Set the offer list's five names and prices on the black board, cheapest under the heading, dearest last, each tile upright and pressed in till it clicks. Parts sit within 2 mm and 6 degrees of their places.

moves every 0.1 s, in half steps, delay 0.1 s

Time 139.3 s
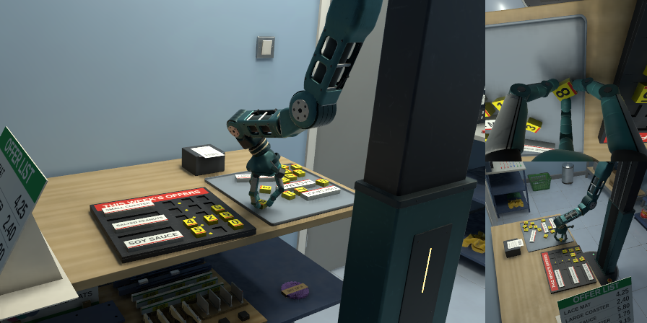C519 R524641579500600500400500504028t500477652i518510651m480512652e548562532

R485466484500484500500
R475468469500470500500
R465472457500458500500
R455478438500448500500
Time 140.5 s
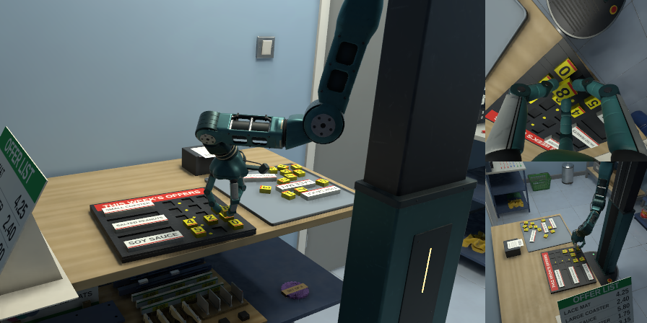C519 R498634539501600501440501420028t500477652i518510651m480512652e551565515

R488516476497484501500m512491494
R494516489m512491494
R499518497t500511495m512491494
R499514502m512491494
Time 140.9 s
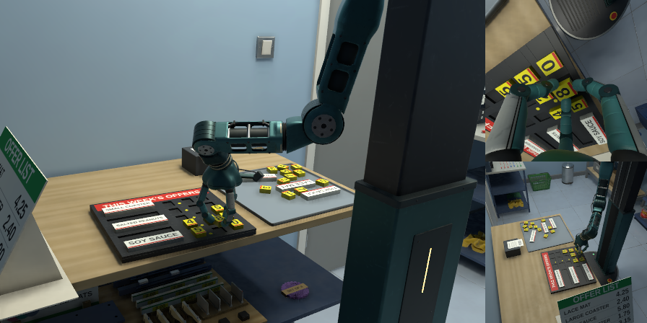C519 R495638535500600500449500414028t500477652i518510651m480512652e550565514

R499508502m512491494
R500504500m512491494
R500502500m512491494
Ri489494495m512491494
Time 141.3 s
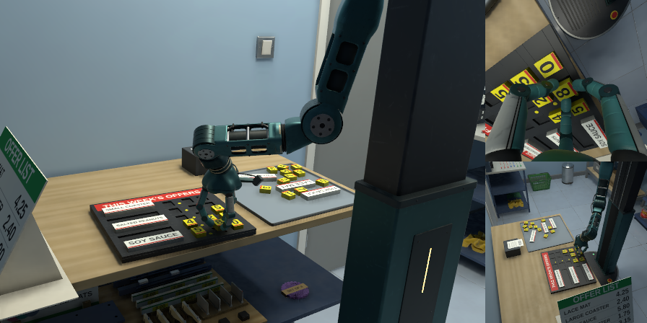C519 R495640535500600500448500414027t500478652i518510651m480512652e549565515

Ri489494495m512491494
Ri489494495m512491494
Ri489494495m512491494
Ri489494495m512491494
R501502498504502500500i489494495m512491494
R503504499506502500500i489494495m512491494
R502506501504502500500i489494495m512491494
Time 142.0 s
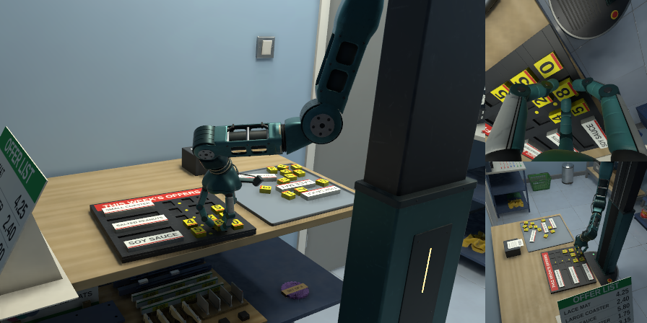C519 R495640535500600502448502415027t500478652i518510651m480512652e549565514

R502508501i489494495m512491494
R500506500i489494495m512491494
R500504500i489494495m512490494
R500502500i489495495m512490494
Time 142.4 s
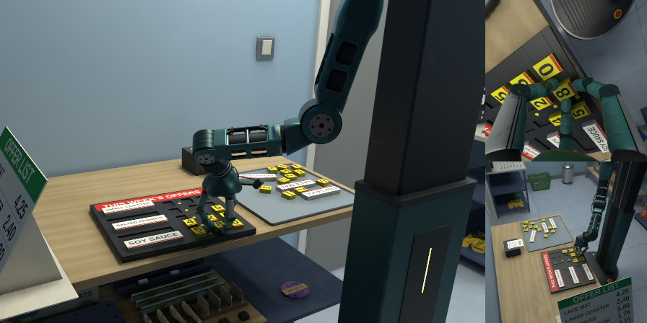C519 R495641535500600503447503415027t500478652i518510651m480512652e549565514

Rm512490494
Rm512490494
Rm512490494
Rt500508497i492496497m509493496
R500502500t500503499i497499499m503497499
Rt500499500i501500500m499500500
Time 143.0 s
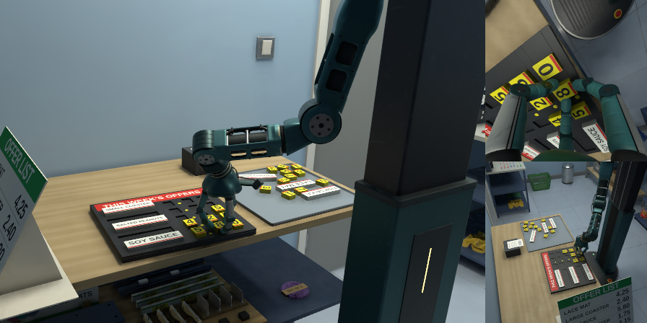C519 R495642535500600503447503415028t500477652i518510652m480512652e549565514

R502504501t500499500
Rt500498500i502501500m499501500
Rt500498500i502501500m498501500
R500498500t500497500i504502500m497502500
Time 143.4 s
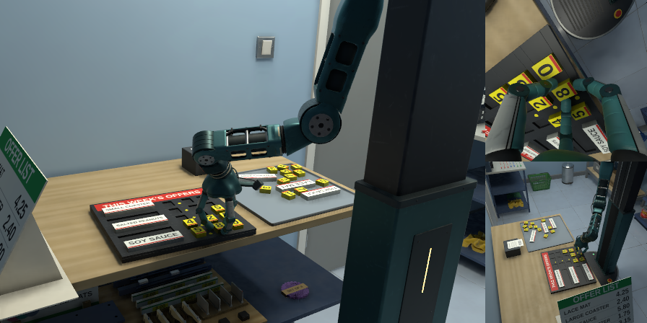C519 R495642535500600503447503415032t500475652i519511651m478513652e549565514

R500492500i504502500
R500486500i503502500
R500484500t500499500i503501500
R500486500t500499500i502501501
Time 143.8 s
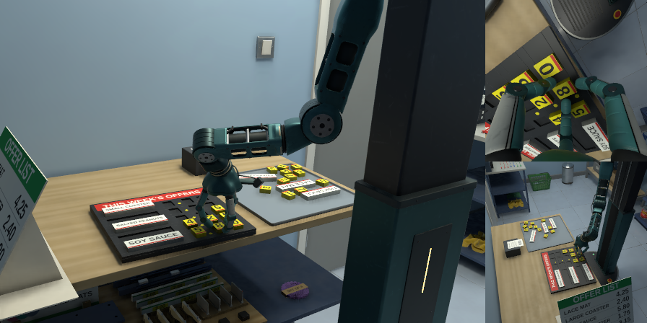C519 R495639535500600503447503415039t500472652i523514652m475514652e549565514

R500486500t500499500
R499486502t500499500
R501486513498506499500i501500500
R506486528498512499500
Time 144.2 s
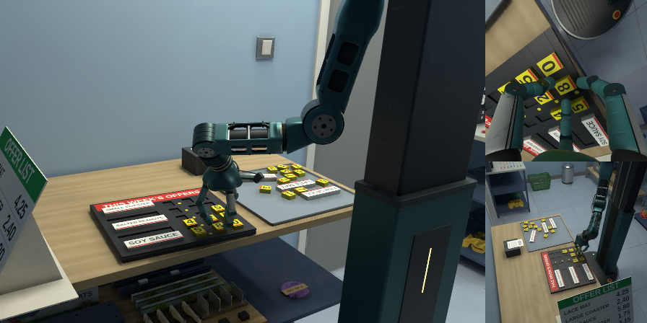C519 R496637536500600503446502416041t500471652i525514652m475514652e550565514

R514484546497520501500
R522482564496528500500
R531482587496538499500
R536482602498546499500
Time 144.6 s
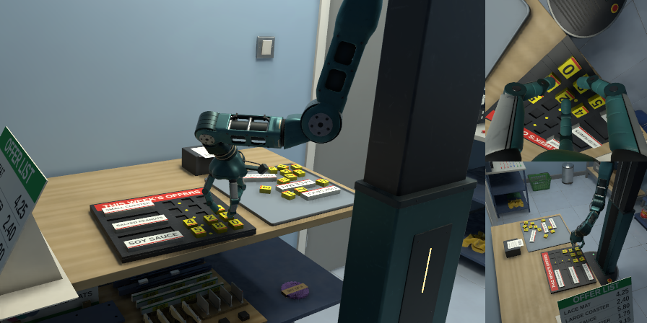C519 R500633549501600499430500429041t500471652i525515652m475514652e550565518

R541486612500550500500
R543490617503550499500
R543492622503550499500
R546496620503550499500
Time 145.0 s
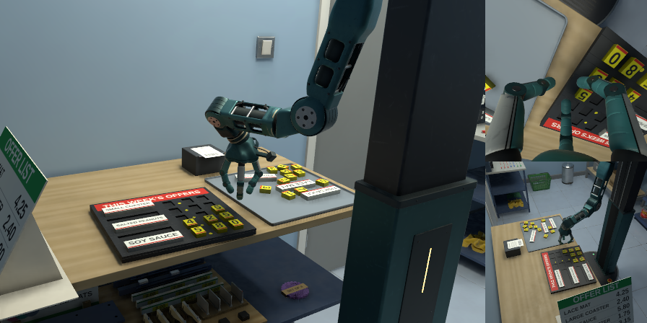C519 R510630574500600499408500460041t500471652i525515652m475514652e546563528

R547496619503548499500
R547492617501546498500
R547488608501542498500
R545484594501536498500
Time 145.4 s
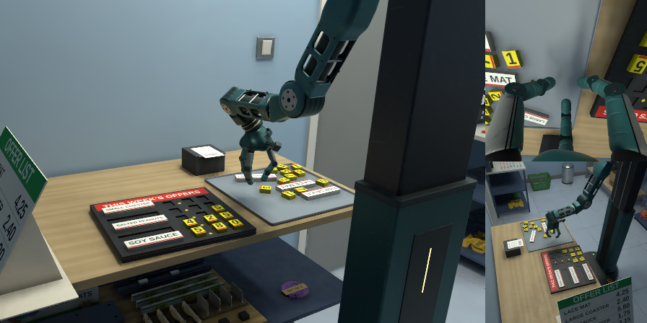C519 R521629599500600499400500493041t500471652i525515652m475514652e541556547

R540484575503530499500
R532484557502524501500
R522488538502516501500
R514492525502510501500
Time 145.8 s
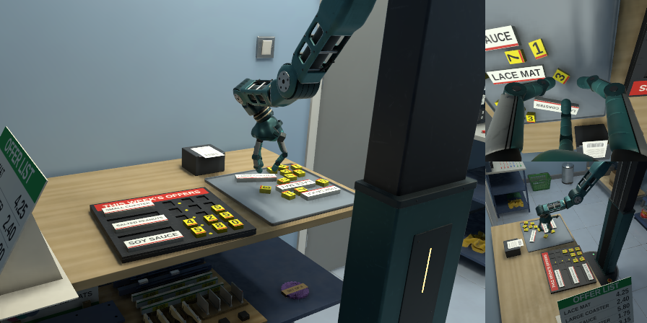C519 R528626612500600499401500512041t500471652i525515652m475514652e541549559

R506496511
R500498504501502498500
R500500500
hold
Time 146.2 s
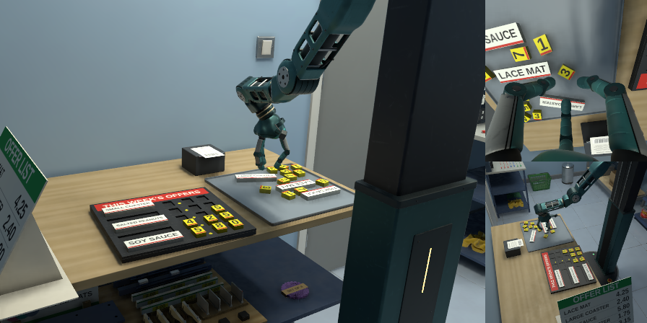C519 R529625614500600500401500514041t500471652i525515652m475514652e540547561

R500502500
R500510500e500508500
R500526500e500526500
R500542500e500538500
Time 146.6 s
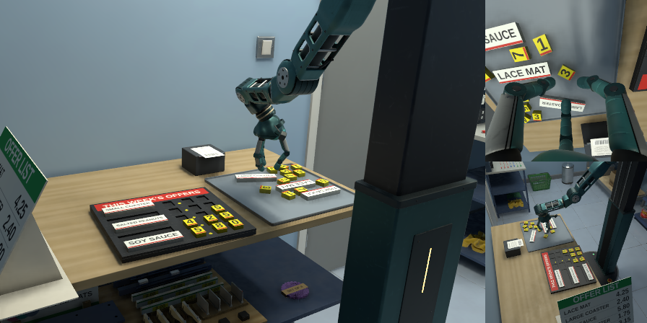C519 R529628614500600500401500514041t500471652i525515652m475514652e540550561

R500550500e499540504
R499548502e499538504
R500542500e499540502
R500530500e503544497
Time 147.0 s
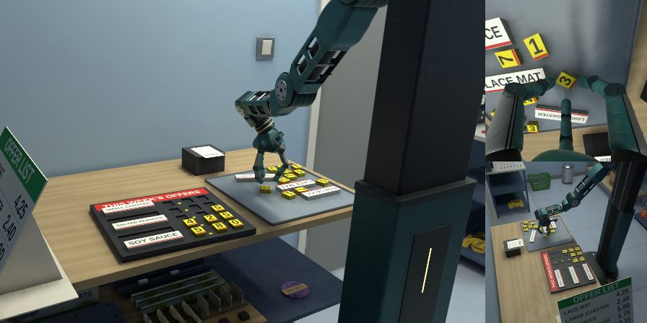C519 R529638614500600500401500514041t500471652i525515652m475514652e540558562

Re504532495
hold
hold
R501502498
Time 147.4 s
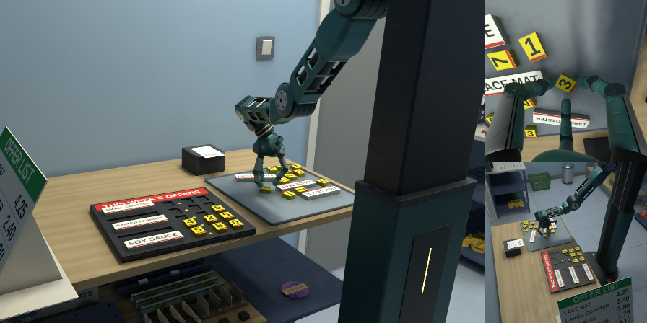C519 R529640614500600500401500514041t500471652i525515652m475514652e540562561

hold
R500502500
R499512497
R499522497499498502500
R498522499
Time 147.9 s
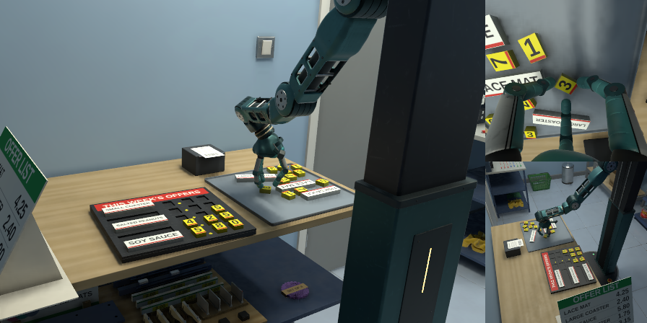C519 R529642614500600500401500514041t500471652i525515652m475514652e540562561

R500516500
hold
R500504500
hold
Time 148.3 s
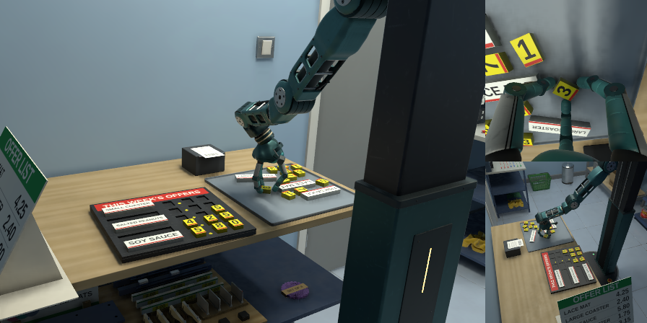C519 R529645614500600500401500513041t500471652i525515652m475514652e539561563

hold
Rt500502500i498499500m502499500
Rt500508500i493496500m506496500
Rt500503500i498499500m502499500
Rt500504499i494497498m505497498
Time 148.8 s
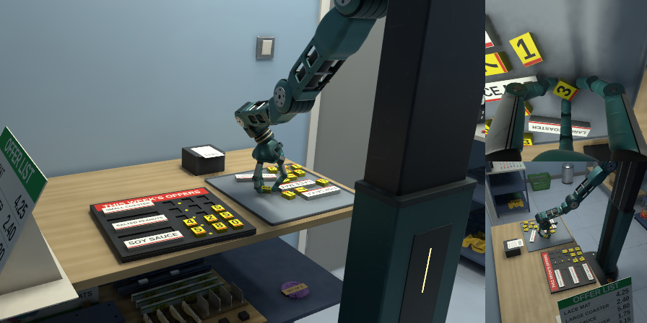C519 R529645614500600500401500514033t500476652i522513652m478513652e539561563

Rt500507497i490494496m510494496
Rt500510496i486492494m513492494
R500498500
R500494500
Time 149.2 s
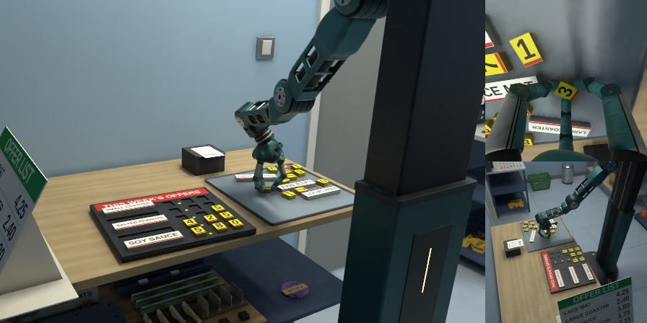C519 R529645614500600500401500514029t500478651i520511652m480512651e539561563

R500488500
R500478500
R501470498
R493470495500492500500
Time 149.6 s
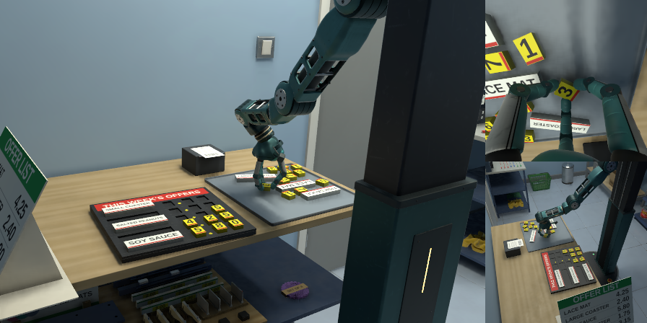C519 R529641614500600500401500514029t500478651i520511652m480512651e541563560

R483472489500482500500
R469474480500468500500
R458476469500456500500
R443478459502442501500
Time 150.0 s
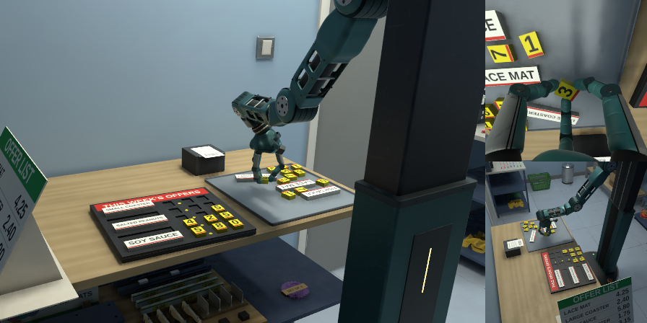C519 R524635610500600500400500496029t500478651i520511652m480512651e540567553

R431480450501432503500
R422484440500424500500
R417488432501420498500
R415492425500420500500
